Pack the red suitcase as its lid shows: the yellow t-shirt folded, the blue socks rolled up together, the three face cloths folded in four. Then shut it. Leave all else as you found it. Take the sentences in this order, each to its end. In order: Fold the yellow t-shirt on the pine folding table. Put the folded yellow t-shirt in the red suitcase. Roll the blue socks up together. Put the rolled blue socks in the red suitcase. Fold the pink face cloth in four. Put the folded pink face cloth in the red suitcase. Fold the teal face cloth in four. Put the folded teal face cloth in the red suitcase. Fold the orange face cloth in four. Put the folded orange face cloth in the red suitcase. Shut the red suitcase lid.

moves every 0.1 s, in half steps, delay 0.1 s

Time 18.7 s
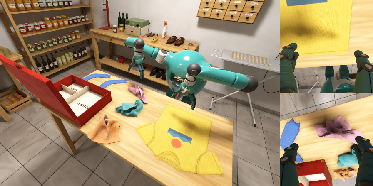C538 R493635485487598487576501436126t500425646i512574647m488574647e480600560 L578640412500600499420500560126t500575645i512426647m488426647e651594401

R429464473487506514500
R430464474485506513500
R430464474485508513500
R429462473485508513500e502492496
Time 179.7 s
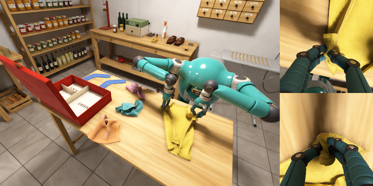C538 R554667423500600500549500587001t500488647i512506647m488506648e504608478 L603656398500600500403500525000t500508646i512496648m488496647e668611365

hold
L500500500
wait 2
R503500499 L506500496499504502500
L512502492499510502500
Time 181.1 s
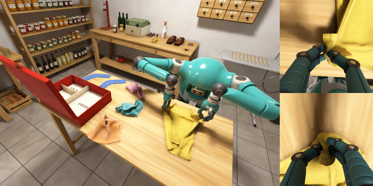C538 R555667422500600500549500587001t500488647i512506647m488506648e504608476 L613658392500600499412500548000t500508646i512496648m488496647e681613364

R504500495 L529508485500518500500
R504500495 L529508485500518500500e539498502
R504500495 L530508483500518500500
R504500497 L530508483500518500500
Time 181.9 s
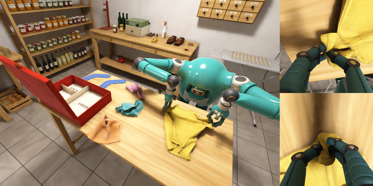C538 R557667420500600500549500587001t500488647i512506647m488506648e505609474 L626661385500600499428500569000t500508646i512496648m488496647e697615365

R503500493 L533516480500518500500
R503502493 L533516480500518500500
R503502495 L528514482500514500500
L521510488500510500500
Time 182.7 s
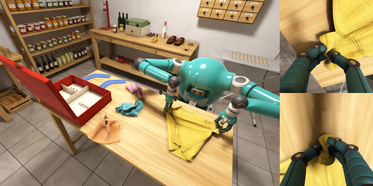C538 R558667418500600500549500587001t500488647i512506647m488506648e506609472 L636666379500600499442501582000t500508646i512496648m488496647e710616368

hold
hold
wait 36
R500500500497500496500
R499502502495500491500
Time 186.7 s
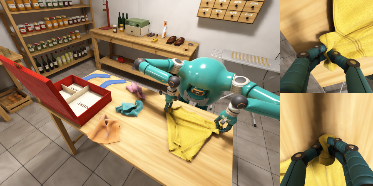C538 R558667418500600500549500587001t500488647i512506647m488506648e506609472 L636666379500600499442501581000t500508646i512496648m488496647e710616368

R496502503494500489500 L500502500
R496500503492500488500
R499502502493500486500 L502502501
R499502502493500486500 L502502501
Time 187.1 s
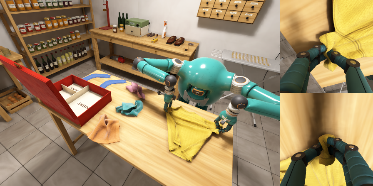C538 R558667419509599495549500587001t500488647i512506647m488506648e504610477 L636667379500600499442501581000t500508646i512496648m488496647e710617368

R496502503491500487500 L500502500
R496500503491500487500 L499502502
R496502503492500485500 L499502502
R497502501492500485500 L500504500
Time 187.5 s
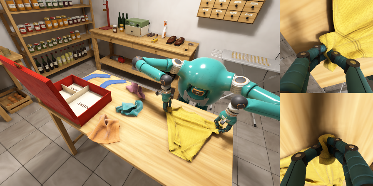C538 R558668419519598489549500587001t500488647i512506647m488506648e502612484 L636667380500600499442501581000t500508646i512496648m488496647e710617368

R499502502493500486500
R499502502493500486500e497494530 L502502501
R497500501491500487500 L501502503e502498501
R496500503491500487500 Le502494501
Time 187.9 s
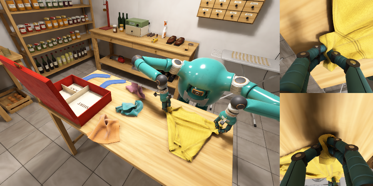C538 R558669419529594484549499587001t500488647i512506647m488506648e500612491 L636668380500600499442501581000t500508646i512496648m488496647e710617368

R496500503492500485500 L500500500500500500500
R498504504493500486500 L500506500
R497502501492502485500
R499502502492500485500 L499502502
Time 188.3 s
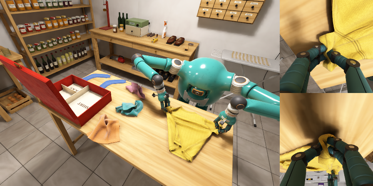C538 R558668420539589478549500587001t500488647i512506647m488506648e500612497 L636668380500600499442501581000t500508646i512496648m488496647e710617368

R498502504492500488500
R497502501492500488500 L499502502
R497502501494500489500 L502502501
R497502501495500491500 L502502501
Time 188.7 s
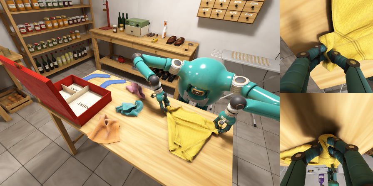C538 R558669420548584473549500587001t500488647i512506647m488506648e500612503 L636668380500600499442501581000t500508646i512496648m488496647e710617368

hold
R500500500
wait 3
Rt500531482
Rt500523487i500485491m500483490
Rt500502495i500504497m500503496
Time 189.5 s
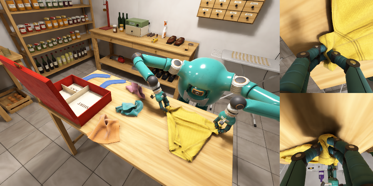C538 R558669420550582472549500587001t500488647i512506647m488506648e500613505 L636669380500600499442501581000t500508646i512496648m488496647e710617368

Rt500484498i500520499m500521498
Rt500479500i500523500m500524499
Rt500480501i500521500m500522500
Rt500491500i500510500m500510500
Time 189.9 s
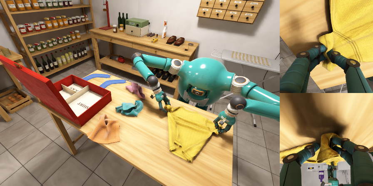C538 R558669420550582472549500587035t500473645i512525646m488525646e500613505 L636669380500600499442501581000t500508646i512496648m488496647e710617368

Rt500498500i500503500
hold
Rm500499500
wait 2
R496492505501500503500
R489482508504500506500
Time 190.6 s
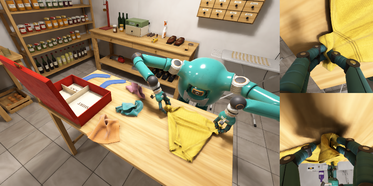C538 R557669420550582472549500587045t500468645i512531646m488530646e500613505 L636669380500600499442501581000t500508646i512496648m488496647e710617368

R486472511506500511500
R483470512507500514500
R483470512508500515500
R486474511509500513500
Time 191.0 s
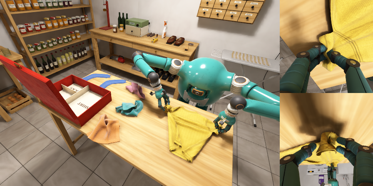C538 R554664422544586475550500587045t500468645i512531646m488530646e500610506 L636669380500600499442501581000t500508646i512496648m488496647e710617368

R489478508509500513500
R490482507508500515500
R493484506508500515500
R495484506508500515500
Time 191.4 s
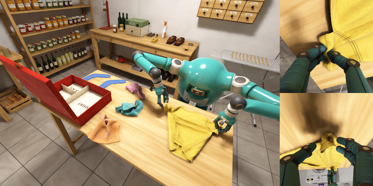C538 R551659424534592480550500587045t500468645i512531646m488530646e500608503 L636669380500600499442501581000t500508646i512496648m488496647e710617368

R493486506508500515500
R495488506508500515500
R497490505509500513500
R498492504508500512500
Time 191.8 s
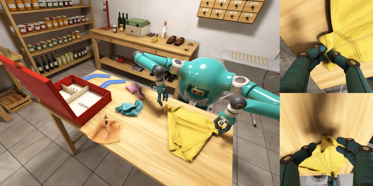C538 R550656426524596486550500587045t500468645i512531646m488530646e501607499 L636669380500600499442501581000t500508646i512496648m488496647e710617368

R499496502506500511500
R500498500505500509500
hold
hold
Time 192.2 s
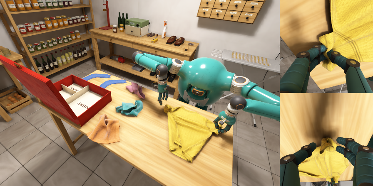C538 R549655426516598491550500587045t500468645i512531646m488530646e501606495 L636669380500600499442501581000t500508646i512496648m488496647e710617368

hold
hold
R503500499502504501500t500508500i500492500m500493500
R504500497504510502500t500502500i500499500m500499500
R504500495503514504500t500511498i500492499m500492499
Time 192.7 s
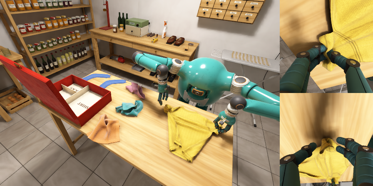C538 R549655426515598491551500586042t500470645i512529646m488529646e501606494 L636669380500600499442501581000t500508646i512496648m488496647e710617368

R506500496503518504500t500504500i500496500m500496500
R506500496503518504500t500504501
R506500496505518504500t500502501i500497501m500497501
R504502495505520503500t500503499i500498500m500498500
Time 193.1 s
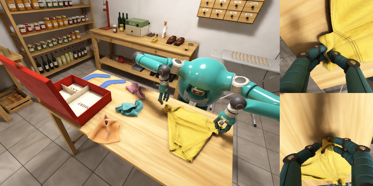C538 R550655425512599492561499579029t500477645i512524646m488523646e502606491 L636669380500600499442501581000t500508646i512496648m488496647e710617368

R505502494504520502500t500513495i500490497m500490497
R506500496503518504500t500503499i500498499m500498499
R506500496505518504500t500507499i500494499m500495499
R506500496505520504500t500493503i500503502m500503502
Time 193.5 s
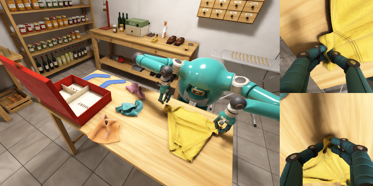C538 R552655424508599493572499570015t500485643i512517645m488517645e502605487 L636669380500600499442501581000t500508646i512496648m488496647e710617368

R504500495504520502500
R504500495504518502500i500503501
R504500495505518504500
R504502495505520504500
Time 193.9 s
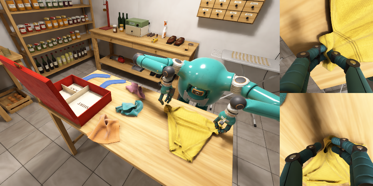C538 R553655423505600495581498559023t500479645i512520647m488519646e503605484 L636669380500600499442501581000t500508646i512496648m488496647e710617368

R506502496503520504500
R505500498503518504500e506490487
R505500498505518503500
R504500495505520503500
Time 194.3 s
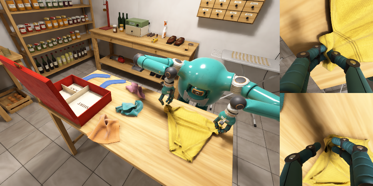C538 R554655423502600497589500546024t500479646i512520646m488520647e504604480 L636669380500600499442501581000t500508646i512496648m488496647e710617368

R504502497503520504500
R504502497501518503500
R505504498502518501500
R505504498500520500500
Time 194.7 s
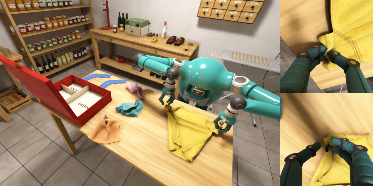C538 R554656422500600500594500533024t500479646i512520646m488520647e505603478 L636669380500600499442501581000t500508646i512496648m488496647e710617368

R505506498500520500500
R504508500500520500500
R504510500500520500500
R504512500500520500500
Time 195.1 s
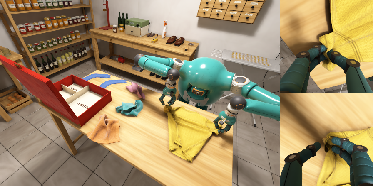C538 R555657422500600500598500519024t500479646i512520646m488520647e505604476 L636669380500600499442501581000t500508646i512496648m488496647e710617368

R503514499500518500500
R503522499500514500500
R501528498500512500500
R500532500
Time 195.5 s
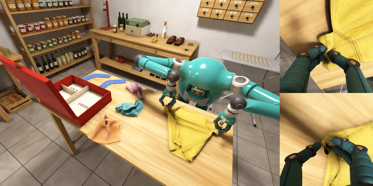C538 R556661422500600500600500505024t500479646i512520646m488520647e505605476 L636669380500600499442501581000t500508646i512496648m488496647e710617368

R500530500
R500520500e499500502
Re502494501
L500500500
